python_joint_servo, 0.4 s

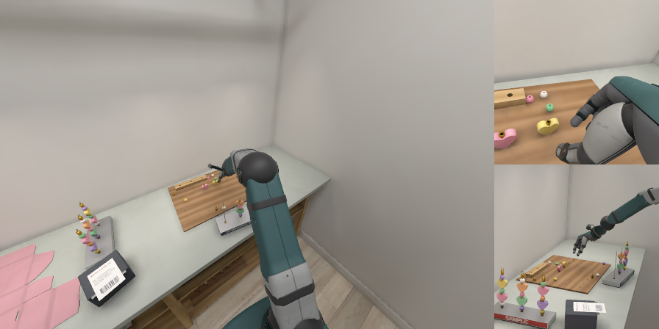R joints 6 39 90 8 40, 753 -43 104, 27 36 -89, 79 -61 -1, 16, tips 15 26 124, 15 69 126, 6 43 74. Torso joints 568. Base. Camera 20 135 717, 74 -35 -57, -43 -90 0
arm.servo_j([0.110, 0.672, 1.563, 0.137, 0.706])
arm.gripper.move(0.016)
arm.move_thumb(0.015, 0.026, 0.124)
arm.move_index(0.015, 0.069, 0.126)
arm.move_middle(0.006, 0.043, 0.074)
torso.move(0.568)
base.move(0.000, 0.000, 0.000)

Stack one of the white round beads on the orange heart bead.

arm.servo_j([0.090, 0.975, 1.150, 0.189, 0.798])
arm.move_thumb(0.015, 0.025, 0.124)
arm.move_middle(0.006, 0.043, 0.073)
